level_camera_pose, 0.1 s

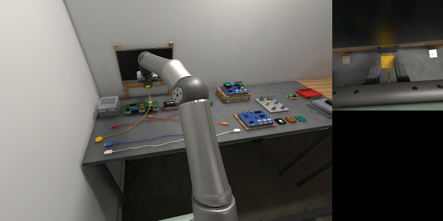R -113 423 748, -8 88 47, 98 0 18, 27. Base. Head -10 40. Camera 540, 0 64 77, 100 0 0
R472606437492588547598500518027 B500500500 E500500

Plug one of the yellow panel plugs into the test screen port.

R471606441492587549598499517000
